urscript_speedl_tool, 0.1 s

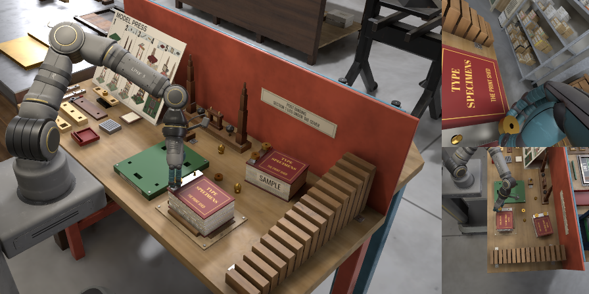R -94 782 893, 1 100 0, -9 0 -100, 19, tips 10 23 104, 18 54 105, 3 55 104. Base. Camera 1765, 2 60 80, 100 -3 0

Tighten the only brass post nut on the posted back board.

speedl(in_tool([-0.003, -0.001, 0.002, -0.01, 0.01, 1.98]), a=5)
rq_move(242)
set_thumb([0.000, 0.000, 0.000])
set_index([0.000, 0.000, 0.000])
set_middle([0.000, 0.000, 0.000])
set_base([0.000, 0.000, 0.00])
